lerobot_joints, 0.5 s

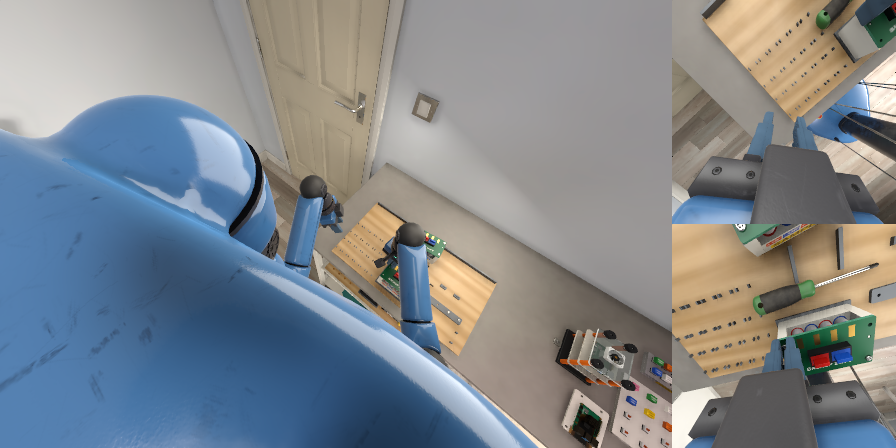R joints -40 13 89 0 -103 46, 415 65 95, 0 0 -100, -10 -100 0, 8. L joints 28 -9 124 20 -110 -72, 377 293 155, 20 -26 -95, -78 -62 0, 30. Torso joints 766. Base. Camera 79 43 874, 36 32 -88, 66 -75 0
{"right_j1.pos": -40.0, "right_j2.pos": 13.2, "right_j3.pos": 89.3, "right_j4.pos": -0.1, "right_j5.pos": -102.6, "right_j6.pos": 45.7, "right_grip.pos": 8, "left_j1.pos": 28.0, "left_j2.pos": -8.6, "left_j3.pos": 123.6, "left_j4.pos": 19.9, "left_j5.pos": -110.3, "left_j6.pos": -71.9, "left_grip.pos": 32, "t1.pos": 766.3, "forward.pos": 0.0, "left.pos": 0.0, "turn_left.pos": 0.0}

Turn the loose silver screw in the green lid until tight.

{"right_j1.pos": -40.0, "right_j2.pos": 13.0, "right_j3.pos": 89.8, "right_j4.pos": -0.1, "right_j5.pos": -102.5, "right_j6.pos": 112.0, "right_grip.pos": 0, "left_j1.pos": 28.0, "left_j2.pos": -8.6, "left_j3.pos": 123.6, "left_j4.pos": 19.9, "left_j5.pos": -110.3, "left_j6.pos": -71.9, "left_grip.pos": 32, "t1.pos": 766.2, "forward.pos": -0.1, "left.pos": -0.1, "turn_left.pos": 0.0}
